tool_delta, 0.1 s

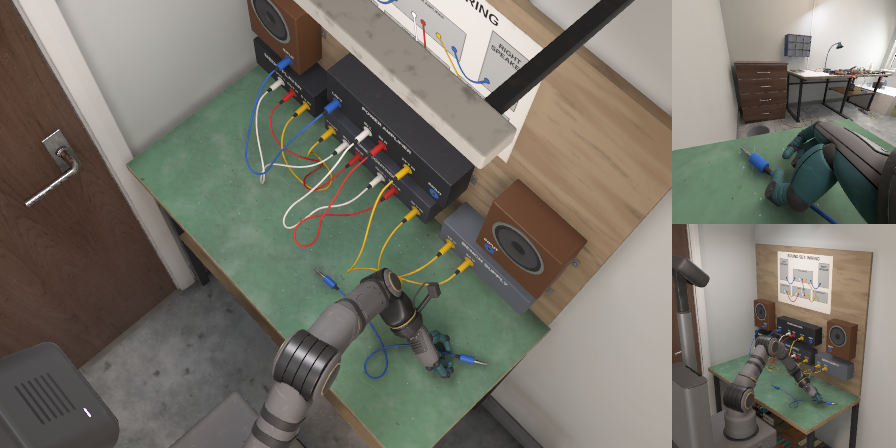R 225 1574 375, 68 73 4, 6 0 -100, 9, tips 14 24 91, 14 55 91, 5 37 62. Base. Camera 1593, 0 92 39, 100 0 0

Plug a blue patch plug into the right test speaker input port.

R500499517500500500501t500499500i500500500m500500500
